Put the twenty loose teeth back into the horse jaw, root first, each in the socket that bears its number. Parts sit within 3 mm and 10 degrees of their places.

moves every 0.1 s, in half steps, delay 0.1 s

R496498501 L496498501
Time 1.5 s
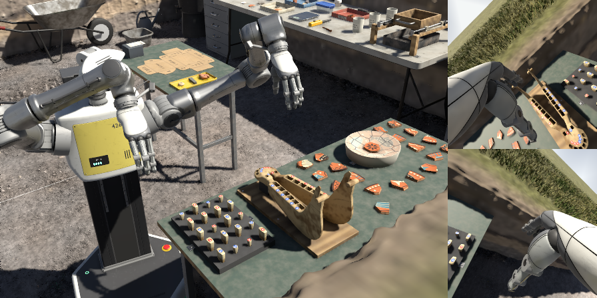C531 R435669529500600500539500408104t509490633i525612635m507613635r489613631e345637523 L538661602500600500461500592104t509510633i525388635m507387635r489387631e519671688

Li499500500m500502500
Li497500500m499521498r499511501
Li494500500m498547484r499545493
Li493500500m500557458r500563468
Lm501539455r501551444
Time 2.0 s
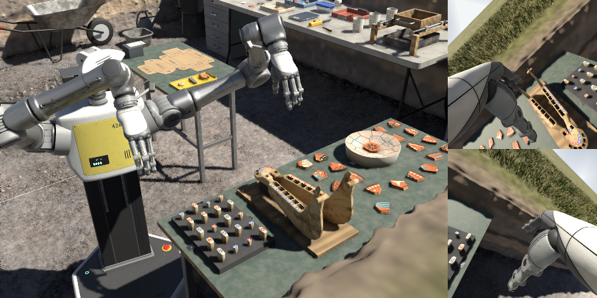C531 R435669529500600500539500408104t509490633i525612635m507613635r489613631e345637523 L538661602500600500461500592093t509510633i521388635m505414631r488407632e519671688

Lm502515469r502522452
hold
Lm500501493r500500492
Lt500498501i499501500
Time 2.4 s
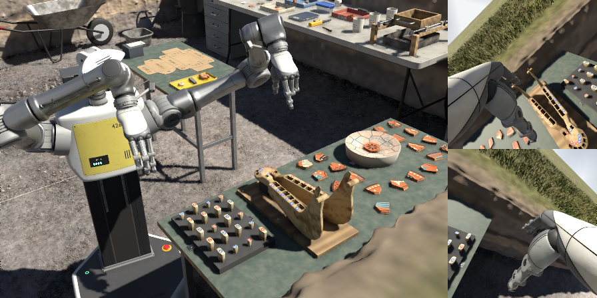C531 R435669529500600500539500408104t509490633i525612635m507613635r489613631e345637523 L538661602500600500461500592073t509510633i517389635m507453585r489457574e519671688

Lt501494501i500504501m500500497
Lt502491500i500506500
Lt502490500i500507499
Lt501494499i500507499
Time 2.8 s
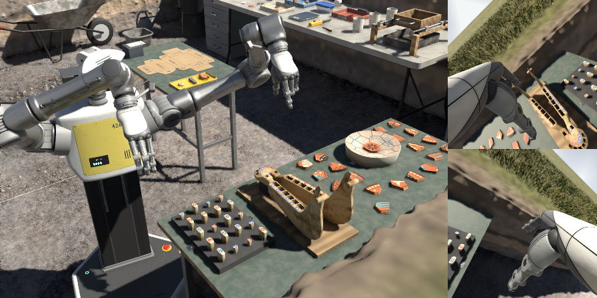C531 R435669529500600500539500408104t509490633i525612635m507613635r489613631e345637523 L538661602500600500461500592064t510504635i516395636m507453581r489457571e519671688

Lt501495499i500508499
Lt501493500i500509500
Lt502491500i500510500
Lt502490500i500510500
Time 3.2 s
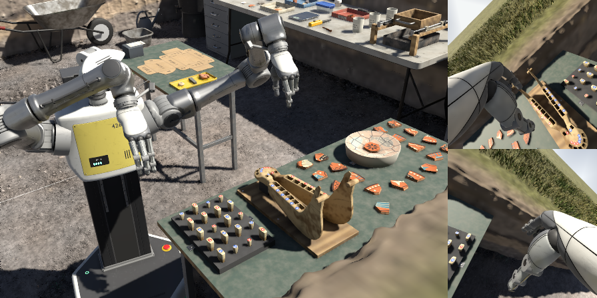C531 R435669529500600500539500408104t509490633i525612635m507613635r489613631e345637523 L538661602500600500461500592049t511495634i516406635m507453580r489457571e519671688

Lt502489500i500510500
Lt502489500i500510500
Lt502491500i500511500
Lt501493500i500504500
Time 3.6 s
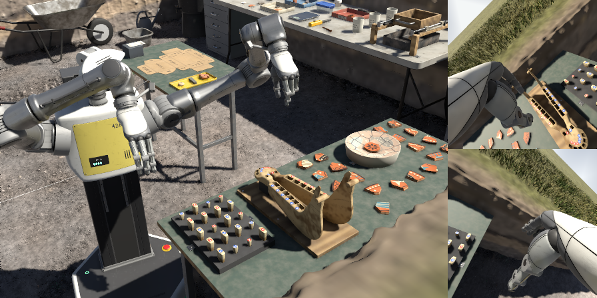C531 R435669529500600500539500408104t509490633i525612635m507613635r489613631e345637523 L538661602500600500461500592029t513482634i517420635m507453580r489457571e519671688

Lt501493500i500504500
Lt499499500i500505499
Lt501485497i502520495m500500497r500499498
Lt500500501i499501500m500500499r501500500
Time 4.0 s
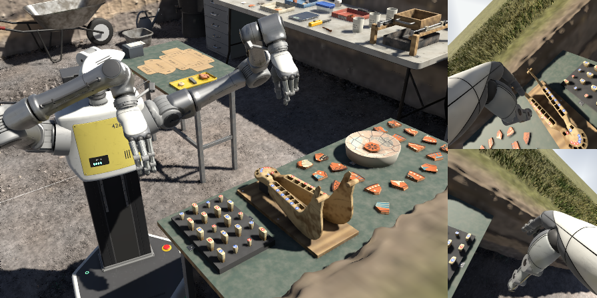C531 R435669529500600500539500408104t509490633i525612635m507613635r489613631e345637523 L538661602500600500461500592018t515474634i517427635m507453580r489457571e519671688

Lt500499501i499495502m500500501r500500501
Lt500491498i501505499m500501500r500500499
Lt500501500i500498501m500500501r500500501
Lt499503501
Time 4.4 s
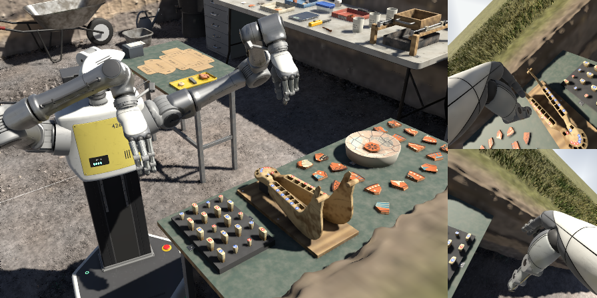C531 R435669529500600500539500408104t509490633i525612635m507613635r489613631e345637523 L538661602500600500461500592009t516468634i517432635m507453580r489457571e519671688

Lt499506501r500500501
hold
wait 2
L497496503
L495496503
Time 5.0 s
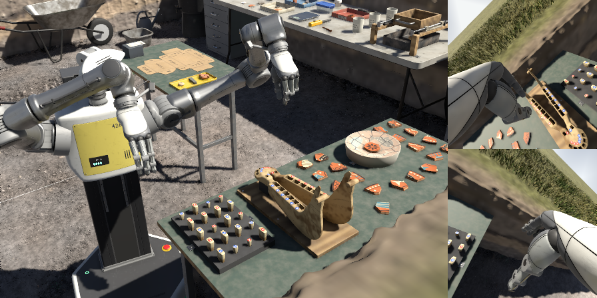C531 R435669529500600500539500408104t509490633i525612635m507613635r489613631e345637523 L538661602500600500461500592013t515470634i517429636m507453580r489457572e519671688

L495496503
hold
L496496501
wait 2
R497494503 L496492501
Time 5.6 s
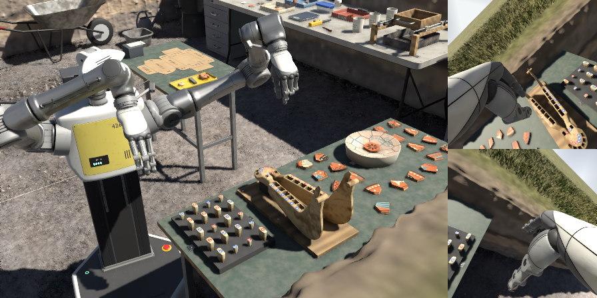C531 R435669529500600500539500408104t509490633i525612635m507613635r489613631e345637523 L538661602500600500461500592013t515470634i517429636m507453580r489457572e519671688

R499484502e504488499 L496484501e500486500
R498474500e504476499 L497474503e500474500
R496466501e502466500 L497464503e500466502
R494458501e502462500 L497456503e500458498
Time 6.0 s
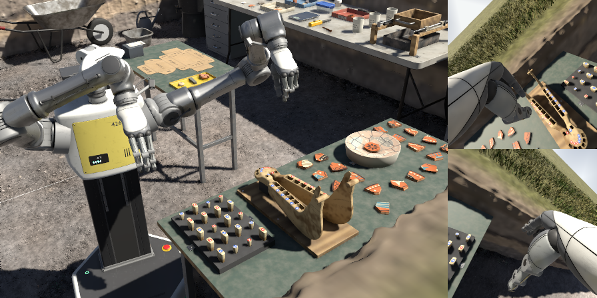C531 R435666529500600500539500408104t509490633i525612635m507613635r489613631e345634523 L538658602500600500461500592013t515470634i517429636m507453580r489457572e519668688

R497448503e504456501 L496448501e499450496
R496446501e505456503 L496446501e499450496
R496452501e504460501 L496452501e500454498
R496458501e504462499 L496458501e500458500
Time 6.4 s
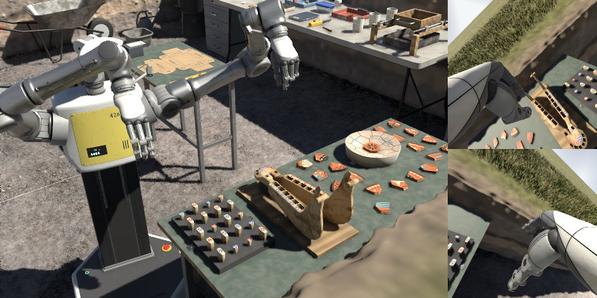C531 R435655529500600500539500408104t509490633i525612635m507613635r489613631e345624524 L538647602500600500461500592013t515470634i517429636m507453580r489457572e519658687

R499460502e504460499 L496458501e500458500
R499458502e504458501 L496456501e500456500
R496456501e504458501 L497454503e500456498
R496458501e502462500 L497456503e500458500
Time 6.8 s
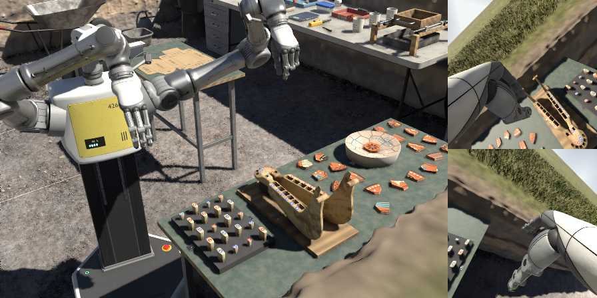C531 R435646529500600500539500408104t509490633i525612635m507613635r489613631e345615524 L538638602500600500461500592013t515470634i517429636m507453580r489457572e519649687

R496460501e504464499 L496458501e500460500
R496460501e504464499 L496460501e500460500
R496458501e504462499 L498458500e500458500
R497458503e504460499 L496458501e500460500
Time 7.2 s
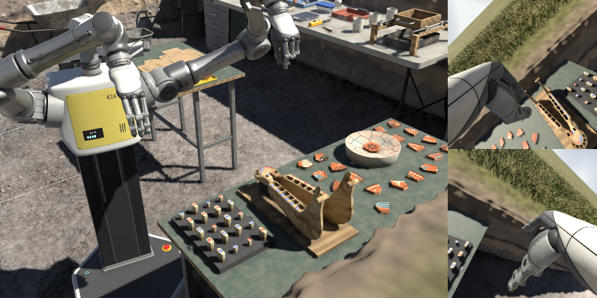C531 R435638529500600500539500408104t509490633i525612635m507613635r489613631e345607524 L538630602500600500461500592013t515470634i517429636m507453580r489457572e519640687

R497458503e504460499 L496456501e500458500
R497458503e504460499 L497456503e500458500
R496454501e504458501 L497454503e500456500
R496456501e504458501 L496456501e500456500
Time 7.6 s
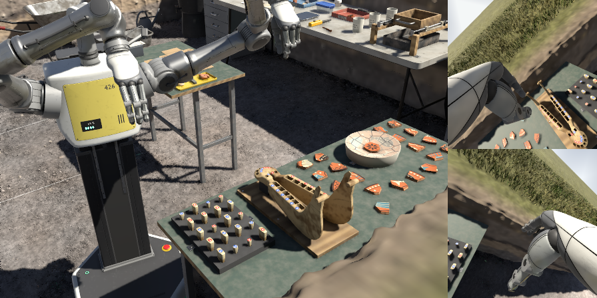C531 R435629529500600500539500408104t509490633i525612635m507613635r489613631e345598524 L538621602500600500461500592013t515470634i517429636m507453580r489457572e519631687

R496456501e504460499 L496456501e500456500
R496456501e504460499 L496454501e500456500
R496456501e504458499 L497456503e500456500
R497458503e504458499 L497456503e500458500
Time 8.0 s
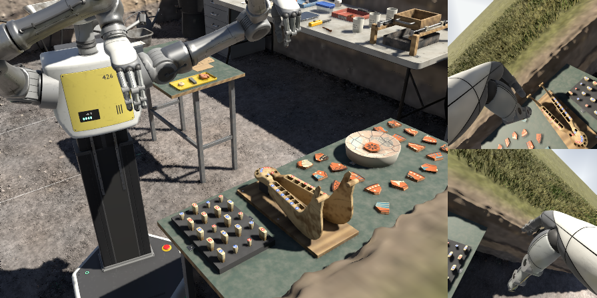C531 R435619529500600500539500408104t509490633i525612635m507613635r489613631e345588524 L538611602500600500461500592013t515470634i517429636m507453580r489457572e519622687

R497460503e504460499 L496460501e500460500
R496468501e503466497 L496468501e500464502
R496478501e503478497 L496478501e500476502
Re504490499 L496488501e500488500
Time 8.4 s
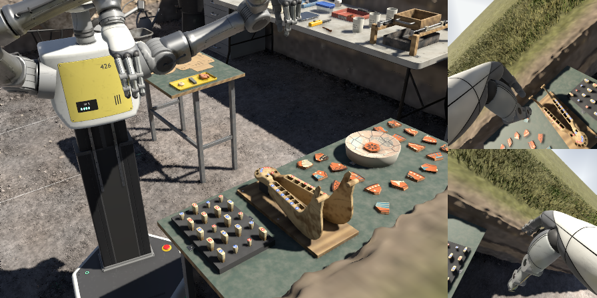C531 R435611529500600500539500408104t509490633i525612635m507613635r489613631e345580523 L538603602500600500461500592013t515470634i517429636m507453580r489457572e519614687

L497494503
hold
hold
hold
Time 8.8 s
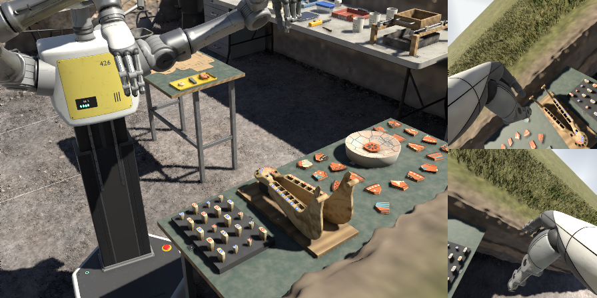C531 R435610529500600500539500408104t509490633i525612635m507613635r489613631e345578523 L538602602500600500461500592013t515470634i517429636m507453580r489457572e519613688

hold
R496496501 B498504501
B493512503
L499498504 B487523506
B481534510
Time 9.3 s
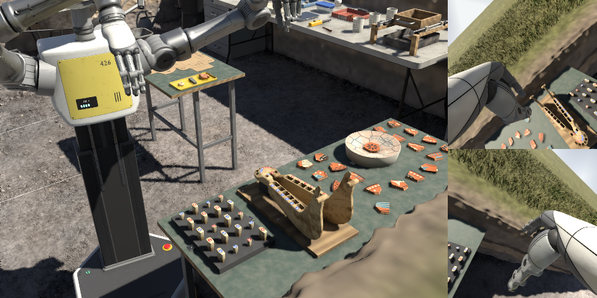C531 R436610530500600501539501408104t509490633i525612635m507613635r489613631e347578525 L539602603500600501461500592013t515470634i517429636m507453580r489457572e520613690

B476543512
B471549514
B469553515
B469555515
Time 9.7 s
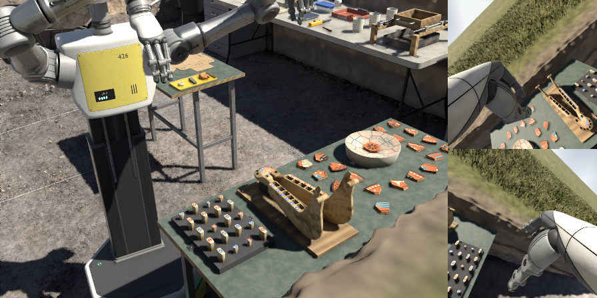C531 R453610549500600500542500409104t509490633i525612635m507613635r489613631e363578540 L553602626500600500458500591013t515470634i517429636m507453580r489457572e531613711

B470554515
B471550514
B474544513
B479537511
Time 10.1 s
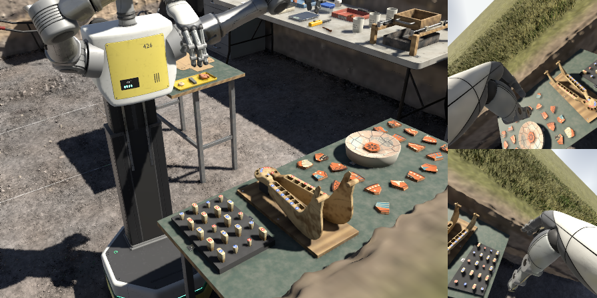C531 R474610574500600500546500411104t509490633i525612635m507613635r489613631e383578561 L570602656500600500454500589013t515470634i517429636m507453580r489457572e544612739

B485527508
B491517505
hold
hold
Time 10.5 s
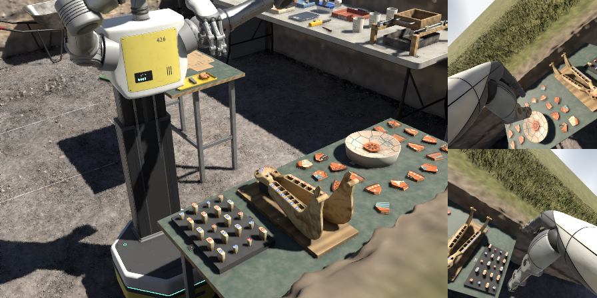C531 R484610589500600500548500412104t509490633i525612635m507613635r489613631e394578572 L579602673500600500452500588013t515470634i517429636m507453580r489457572e550612755

hold
hold
hold
hold
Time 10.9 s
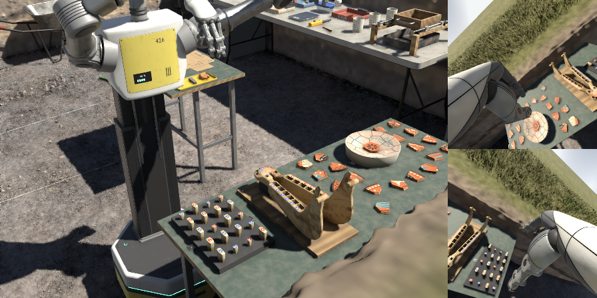C531 R483610587500600501548500412104t509490633i525612635m507613635r489613631e394578573 L577602670500600501452500588013t515470634i517429636m507453580r489457572e550612755

hold
hold
hold
hold
